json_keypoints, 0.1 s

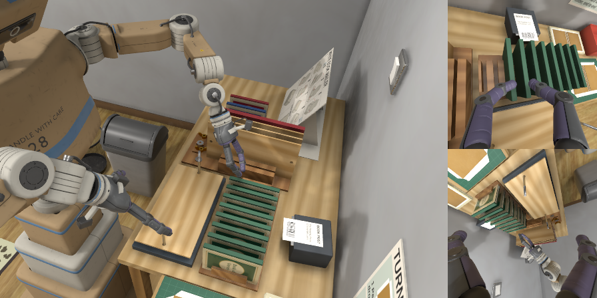R 400 -77 288, 28 56 -78, -86 51 5, 126, tips 0 -97 131, 0 96 132. L 551 198 176, 54 -32 -78, -6 -94 34, 20, tips 0 19 146, 0 -18 146. Base. Camera 680 -473 914, -19 69 -69, 94 32 6
{"right": {"points": [365.7, -144.1, 382.0, 462.4, -114.2, 284.6, 336.8, -40.0, 292.2], "thumb": [0.0, -96.9, 130.8], "index": [0.0, 96.3, 132.4]}, "left": {"points": [486.5, 236.8, 269.6, 549.6, 179.5, 182.8, 552.0, 217.1, 169.0], "thumb": [0.0, 19.0, 146.3], "index": [0.0, -17.8, 146.3]}, "base": [0.0, 0.0, 0.000]}

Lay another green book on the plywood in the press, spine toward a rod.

{"right": {"points": [365.2, -144.5, 382.3, 464.4, -111.9, 288.4, 335.5, -43.1, 289.7], "thumb": [0.0, -96.7, 130.0], "index": [0.0, 96.2, 131.9]}, "left": {"points": [505.9, 233.3, 256.9, 567.7, 186.2, 163.1, 571.6, 225.7, 154.7]}}
